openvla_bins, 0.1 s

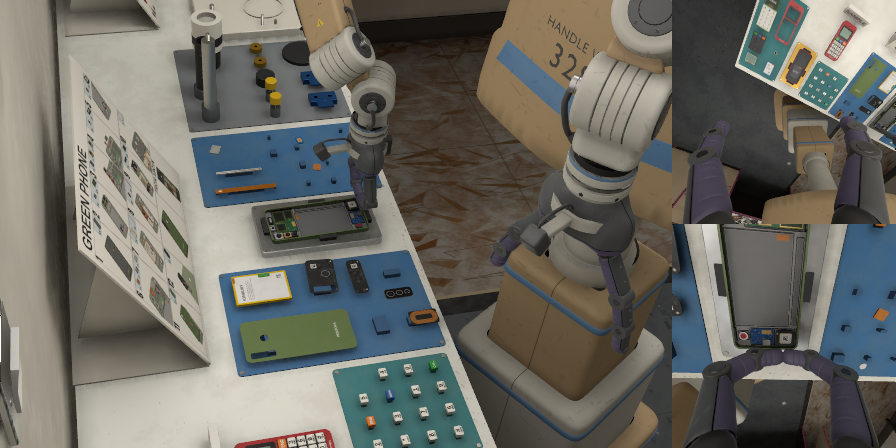R 40 -41 1586, -7 68 73, -26 -72 65, 0, tips 0 -8 130, 0 5 130. L 218 70 927, -6 72 69, -69 -53 49, 126, tips 0 75 146, 0 -74 147. Base. Camera 1096, 6 -72 -69

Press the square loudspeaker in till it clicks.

123 132 130 128 128 128 0 128 128 128 128 128 128 128 128 128 128 128 128 255 128 128 128 128 128 128 128 128 128
